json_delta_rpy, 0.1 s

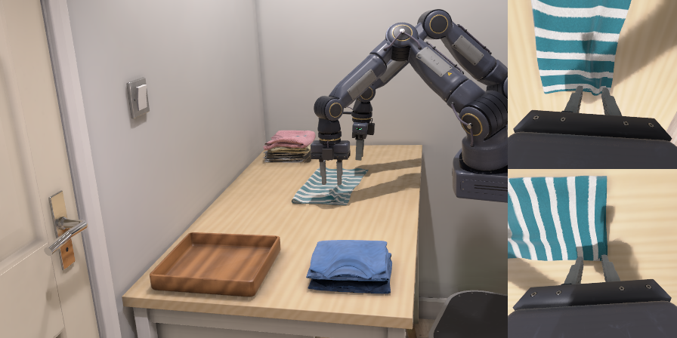R 495 60 66, 8 2 -100, 25 -97 0, 34. L 473 350 67, 0 0 -100, -98 -21 0, 36. Base. Camera -239 1929 634, 51 -81 -28, -86 -51 -8

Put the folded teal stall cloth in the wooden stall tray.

{"right": {"position": {"x": -1.8, "y": 4.8, "z": 3.1}, "rotation": {"roll": 0.2, "pitch": -0.8, "yaw": 0.0}, "grip": 0.33}, "left": {"position": {"x": 6.5, "y": -3.2, "z": 3.2}, "rotation": {"roll": 0.1, "pitch": -0.2, "yaw": -4.0}, "grip": 0.35}}
